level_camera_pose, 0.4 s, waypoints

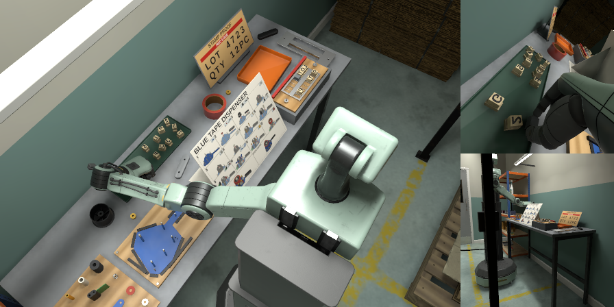R -373 1413 705, 2 100 2, 64 -2 77, 9, tips 19 36 149, 21 77 150, 8 52 90, -13 48 79. Base. Camera 2296, -2 87 50, 100 2 0
R407853426502600502564498577009t500500500i500500500m500500500r500500500 B500500500

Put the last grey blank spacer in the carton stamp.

R407854426501600502564498577000t501513496i502487496m500499496r500500496
